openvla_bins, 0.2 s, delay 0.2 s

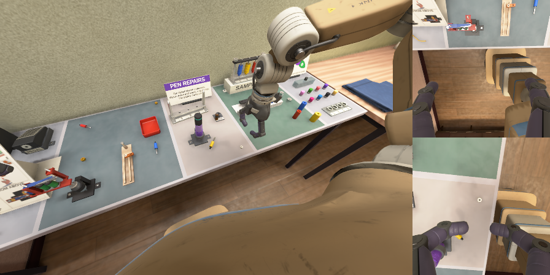R 160 -27 522, 0 59 81, 42 73 -54, 28, tips 0 -25 130, 0 19 131. L -377 69 185, 0 59 81, 92 -31 23, 126, tips 0 75 146, 0 -74 147. Base. Camera 1356, 0 -59 -81

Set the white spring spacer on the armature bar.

128 134 137 128 128 128 39 128 128 128 128 127 128 128 128 128 128 128 128 255 128 128 128 128 128 128 128 128 128
